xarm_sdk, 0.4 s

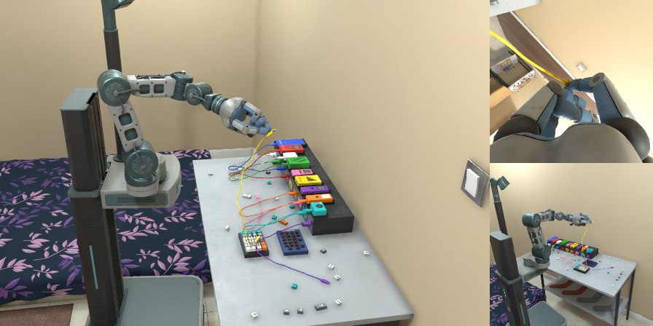R 474 -310 500, 79 -56 -25, 21 -14 97, 0, tips 0 21 128, 9 0 153, 0 -19 95, -9 0 154. Base. Camera 322 -1707 1115, 6 89 -46, 100 -6 2
arm.set_servo_cartesian([473.7, -310.3, 500.3, 104.6, 0.1, 54.7])
arm.set_gripper_position(0)
arm.move_thumb(0.0, 21.5, 128.0)
arm.move_index(8.7, 0.0, 153.4)
arm.move_middle(0.0, -18.7, 95.3)
arm.move_ring(-8.9, 0.0, 153.6)
base.move(0.0, 0.0, 0.0)

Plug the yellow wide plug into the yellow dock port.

arm.set_servo_cartesian([488.7, -295.3, 552.3, 99.8, 0.3, 55.2])
arm.move_thumb(0.0, 27.4, 121.6)
arm.move_index(-8.2, 0.0, 141.5)
arm.move_middle(0.0, -23.3, 98.0)
arm.move_ring(8.1, 0.0, 141.6)
base.move(0.2, 0.0, 0.0)
